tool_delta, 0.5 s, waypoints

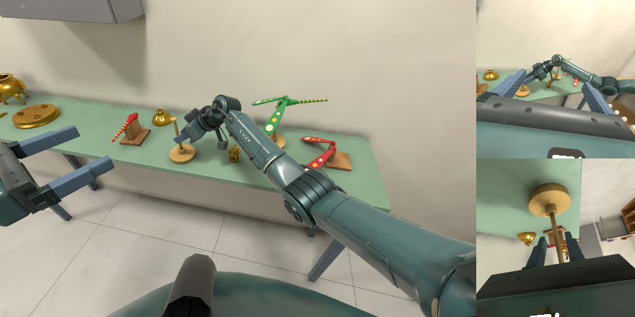R -181 414 529, -73 63 27, -36 -1 -93, 36. L -242 217 245, 63 7 77, 77 0 -63, 110. Base. Head -10 44. Camera 1289, 0 70 71, 100 0 0

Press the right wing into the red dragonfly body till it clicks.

R439472321
